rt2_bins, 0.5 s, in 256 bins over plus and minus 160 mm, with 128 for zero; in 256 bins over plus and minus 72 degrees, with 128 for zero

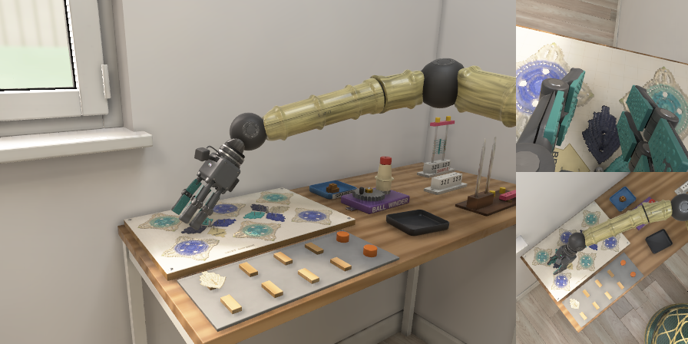R 951 -43 65, 34 56 -76, 86 -52 0, 47. Base. Camera 388 571 390, 51 -82 -27, -85 -53 0

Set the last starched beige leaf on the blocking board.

0 102 150 138 125 129 94 149 128 128 128
